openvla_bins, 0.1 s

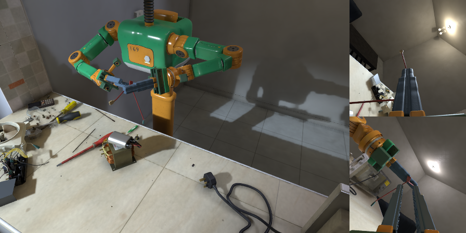R -173 -110 749, 60 22 -77, -67 -38 -63, 20. L -139 -80 666, -78 31 -55, -12 -93 -35, 0. Camera 681, 5 -78 -63

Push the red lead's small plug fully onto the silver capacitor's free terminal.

128 128 128 128 128 128 63 128 128 128 128 128 128 0
